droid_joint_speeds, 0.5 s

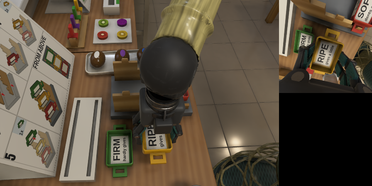R joints 135 25 58 118 -56 -66 -29, 582 7 870, 0 0 -100, -98 -21 0, 67. Torso joints 394. Base. Camera 594 229 1339, 7 -57 -82, -99 -15 2

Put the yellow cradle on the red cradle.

[0.14, 0.30, -0.03, -0.04, 0.06, -0.26, -0.27, 0.45, 0.000, 0.000, 0.000, 0.000]
